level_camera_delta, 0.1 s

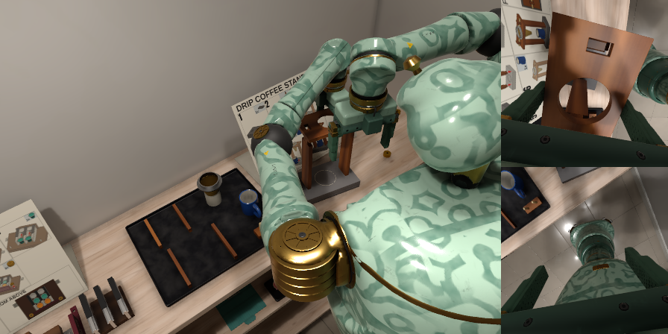R 183 591 603, 0 100 0, 97 0 25, 110. L 160 714 843, -1 100 0, 36 0 -93, 99. Base. Camera 1824, -7 72 69, 100 9 0

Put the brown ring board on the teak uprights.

R500500500 L500504501500500500490 B500500500
